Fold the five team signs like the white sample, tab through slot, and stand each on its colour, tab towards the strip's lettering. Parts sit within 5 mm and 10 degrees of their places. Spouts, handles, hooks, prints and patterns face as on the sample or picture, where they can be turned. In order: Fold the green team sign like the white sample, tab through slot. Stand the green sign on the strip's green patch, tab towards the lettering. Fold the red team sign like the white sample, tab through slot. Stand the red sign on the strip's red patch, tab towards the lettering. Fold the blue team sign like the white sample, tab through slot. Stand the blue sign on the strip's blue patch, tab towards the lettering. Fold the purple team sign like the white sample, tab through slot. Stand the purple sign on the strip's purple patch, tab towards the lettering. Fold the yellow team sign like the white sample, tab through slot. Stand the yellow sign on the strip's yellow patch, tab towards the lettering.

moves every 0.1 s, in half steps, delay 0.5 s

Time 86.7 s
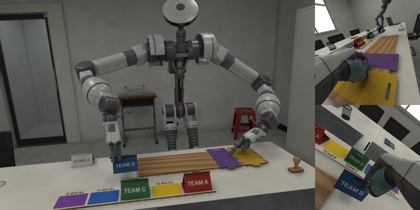C512 R445611477499599513511513401000t521547653i530567655m506568655e386515588 L616640530459591507566524571000t544404617i540364649m507450580e694558640

R502512425e547524442
R506510445
R504506468
hold
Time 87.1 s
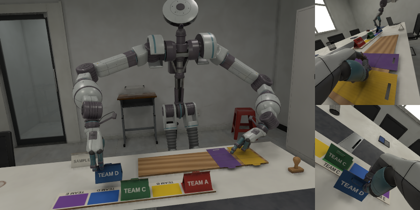C512 R430614460499599514510514401000t521547653i530567655m506568655e392520580 L616640530459591507566524571000t544404617i540364649m507450580e694558640

R501500498
hold
hold
R502512501500502500500
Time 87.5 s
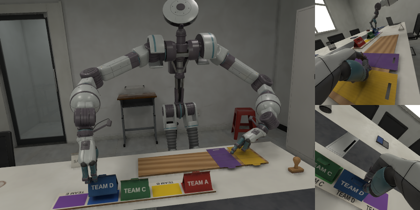C512 R429617444500599515509515401000t521547653i530567655m506568655e402526568 L616640530459591508566524571000t544404617i540364649m507450580e694558640

R500522500
R500526500
R500520500
R500516500
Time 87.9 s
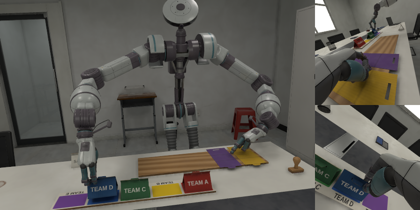C512 R429617442499599514509514401000t521547653i530567655m506568655e403527567 L616640530459591507566524571000t544404617i540364649m507450580e694558640

R500512500t501503499
Rt500501500i500499500
Rt500499500i500501500m500501500
hold
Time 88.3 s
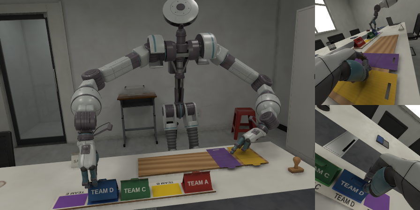C512 R429620442499599514508514401000t521547653i530567655m506568655e404528566 L616640530459591508566524571000t544404617i540364649m507450580e694558640

Rt500499500i500502500m500502500
Rt500499500m500502500
Rt500497500i500504500m500504500
Rt500493500i500508500m500506500
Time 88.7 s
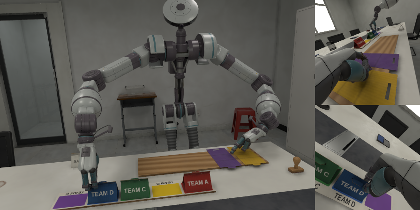C512 R429623442499599514508514401002t521546654i530567655m506568655e404529566 L616640530459591507566524571000t544404617i540364649m507450580e694558640

hold
Rt500497500i500505500
Rt500501500
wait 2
Ri500499500
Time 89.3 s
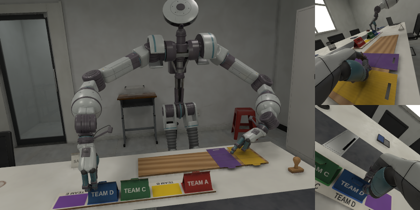C512 R429623442499599514508514401009t521542654i530571655m506573654e404529566 L616640530459591507566524571000t544404617i540364649m507450580e694558640

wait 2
R501494496t500497500i500503500m500503500
R502486494t500494500i500506500m500506500
R501474490t500491500i500509500m500509500
R501468492t500489500i500511500m500511500
R499462502t500489500i500511500m500511500
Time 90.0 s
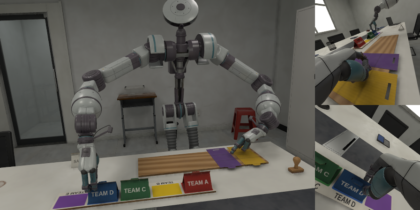C512 R429623442499599514508514401015t521540654i530576655m506576655e405529566 L616640530459591507566524571000t544404617i540364649m507450580e694558640

R498460518t500489500i500511500m500511500
R492464548t500491500i500509500m500509500
R491472577
R494486599502500501500e439456570
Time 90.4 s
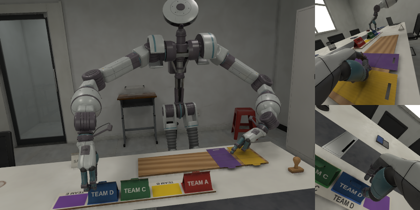C512 R429619441499599514508514401029t521533654i530583655m505583655e405529565 L616640530459591507566524571000t544404617i540364649m507450580e694558640

R505494605e446454568
R533504597504496501500
R564506580504492501500
R590510558506492502500
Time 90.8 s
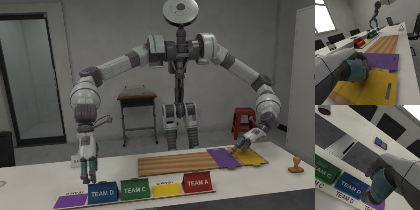C512 R428611447499599514508514401054t521521654i530596655m505596655e400524570 L616640530459591508566524571000t544404617i540364649m507450580e694558640

R603508539506492502500
R612506525506492502500
R611508522506492502500
R611506520504492501500e529526463
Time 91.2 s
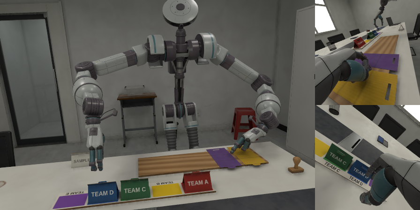C512 R433610467497599514510514401057t521519654i530597655m505597655e388516584 L616640530459591507566524571000t544404617i540364649m507450580e694558640

R611506522503492503500
R609504522503492503500
R609508522503492503500
R609506520504492501500
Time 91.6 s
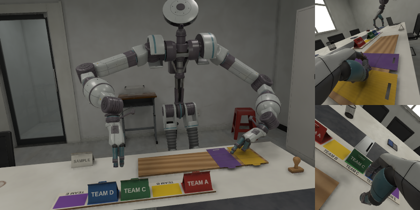C512 R454612475494598517515517403057t521519654i530597655m505597655e390519583 L616640530459591507566524571000t544404617i540364649m507450580e694558640

R611506520504492501500e549534453
R611506522503492503500e552532452
R609506522503492503500e556534451
R609506522503492503500e562536453
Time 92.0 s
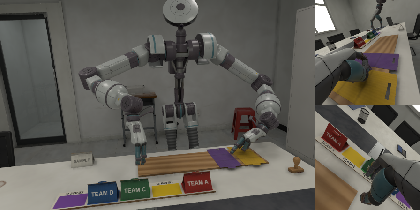C512 R477613480491598518520520404057t521519654i530597655m505597655e396525575 L616640530459591508566524571000t544404617i540364649m507450580e694558640

R611506522503492503500e566536455
R611506522503492503500e572534455
R609508522503492503500e573532457
R609506522503492503500e577530458
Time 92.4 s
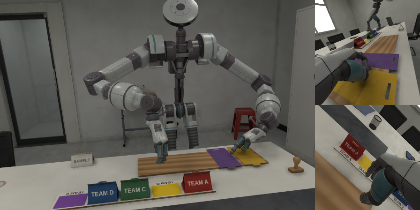C512 R500614484488597520525523406057t521519654i530597655m505597655e406533566 L616640530459591508566524571000t544404617i540364649m507450580e694558640

R609506522503492503500e581530460
R611508522501492503500e585528461
R611506522501492503500
R609504522503492503500
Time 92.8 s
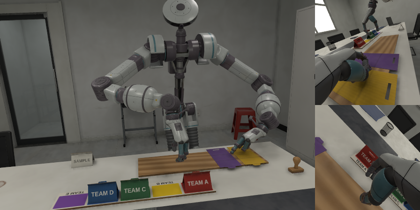C512 R523616489485596522529526408057t521519654i530597655m505597655e420540556 L616640530459591508566524571000t544404617i540364649m507450580e694558640

R609506522504492501500
R609506522502492501500e594516472
R607506521501492503500e596512473
R597504518501492503500e589510479
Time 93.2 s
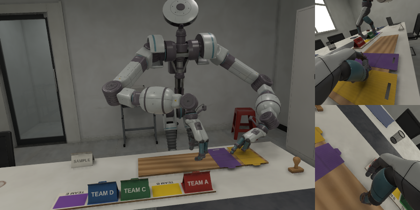C512 R546617493482596523534528410057t521519654i530597655m505597655e437546547 L616640530459591508566524571000t544404617i540364649m507450580e694558640

R583506517503492503500e578508486
R561502512501492503500e560502491
R544502508502492501500e542500493
R521502505502496501500
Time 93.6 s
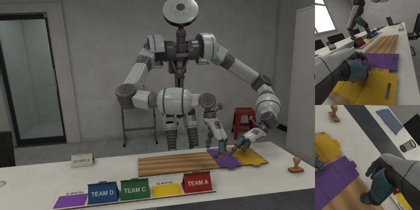C512 R569619497479595524539531413057t521519654i530597655m505597655e457551540 L616640530459591508566524571000t544404617i540364649m507450580e694558640

R506500502
hold
hold
R513516485497494497500 L498508499
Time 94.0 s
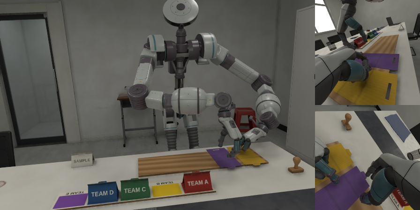C512 R585619500475594524543533416057t521519654i530597655m505597655e474552537 L616640530459591507566524571000t544404617i540364649m507450580e694558640

R528532473494486494500 L499516497
R531546477494486494500 L499520497502502501500
R527548484491490495500 L501516498
R519548494491494495500 L502516501
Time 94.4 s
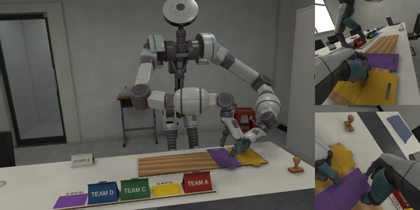C512 R586619501474593525544534417057t521519654i530597655m505597655e477552536 L616640530459591507566524571000t544404617i540364649m507450580e694558640

R509542503490498492500 L503518503
R502534507490500492500 L503516503
R499528508492500493500 L501518504i499502501
R498518506493500496500
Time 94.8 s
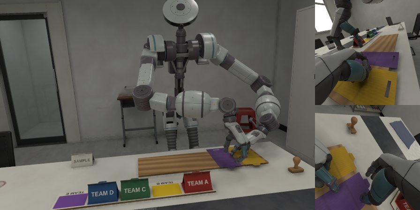C512 R591626496476595520551530419057t521519654i530597655m505597655e480554537 L616643530459591508567524571000t544404617i540364649m507450580e693560639

R498512506
R499508508502500501500e499498497 Li497504502
R499506508507500504500 Li497505503
R501502503517500512500 L498510499i497506503
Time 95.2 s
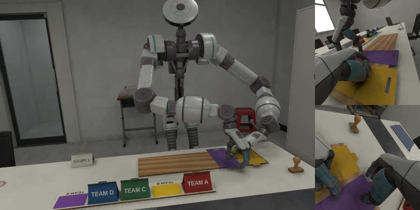C512 R593635496479597513554522419057t521519654i530597655m505597655e481559540 L616645530458590508567525570000t544404617i542360648m507450580e692561639

R503498497526498517500i501499500 Li497508504
R504494493529498520500i501498500 L496510499i496509504
R504488495525500519500 Li496509504
R502480501517500512500i501498500
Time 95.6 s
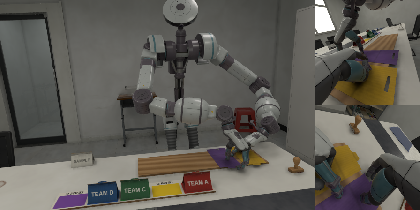C512 R593636497481598511554520418058t521519654i529598655m505597655e479560541 L616646530457590507566526570000t544404617i542359647m507450580e691562640

R501472504 Li496509504
R497470509496498499500i501495499 Li495509503
R497470516490500492500
R496472526485506489500i501494499 Li495508503
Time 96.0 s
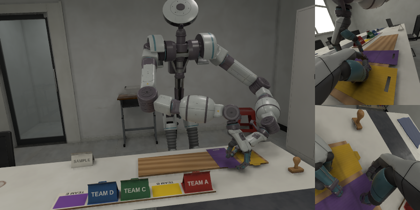C512 R594634497471592526551538423058t521519654i530599655m505597655e486557538 L616646530457590507566527570000t544404617i542360648m507450580e691563640

R496472532481512487500e456506506 Li495510504
R493476540479518489500i500495500
R492476542479524489500 Li495511504
R489484547480528489500 L498514499
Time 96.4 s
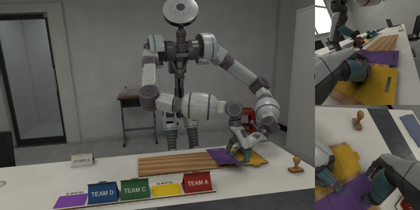C512 R594629498469591527550540423059t521519654i530600654m505597655e489554536 L616645530456590506566527570000t544404617i541362649m507450580e691563640

R482490549480530491500i499499501
R478496552480530489500i499500501 Li495511503
R478502552480530485500i499501500e469536536
R478502552479528482500e468536538
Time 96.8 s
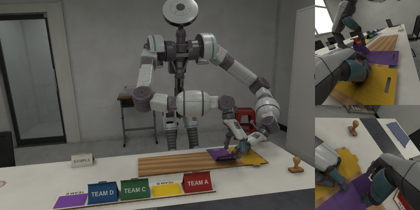C512 R593623505480597516544523413057t521519654i531595654m505597655e479556538 L616645530456590506566527570000t544404617i540362649m507450580e691563640

R480498552476524484500e477536539
R483498551476516490500e484532535
R489500547479510495500i501500500e491526527
R494506538482504496500e497520520
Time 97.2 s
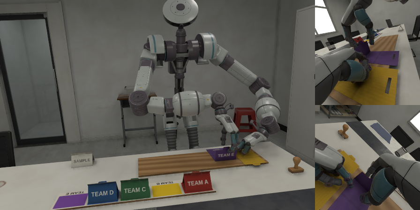C512 R590621515491600504526506404057t521519654i530595655m505597655e473563544 L616645529456590506566527570000t544404617i540363649m507450580e691563640

R496514530485500499500e499516516 Li496510504
R499520523489500501500e502514513 L499514502
R499522516489500501500i500501500e503512511
R500522513492500499500
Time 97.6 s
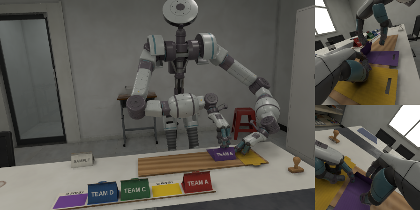C512 R586620525502599487511487401057t521519654i529596654m505597655e467570552 L616645529456590506566527570000t544404617i540364649m507450580e690563640

R499520510494500500500
R499518508496500501500
R499518508496500499500m501498500
R499518510496500499500
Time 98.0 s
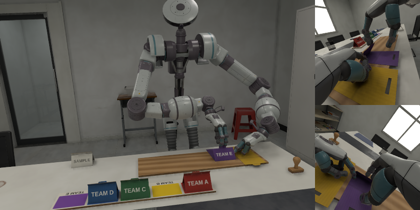C512 R586623531503597477509477403058t521519654i530597655m505598655e467574556 L616645529456590506566527570000t544404617i540364650m507450580e691563640

R499520516i499499500
R501518530500506500500e514516515
R504516539502514501500
R511518535506518502500
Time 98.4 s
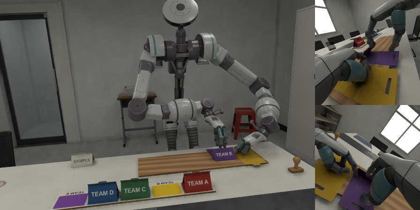C512 R585626533503596472509472405058t521519654i530598655m505598655e467576558 L616645529456590506566527570000t544404617i540364650m507450580e691563640

R515522524508516501500
R514520509508512501500
R508516501508508501500 Li496510503
R503508497
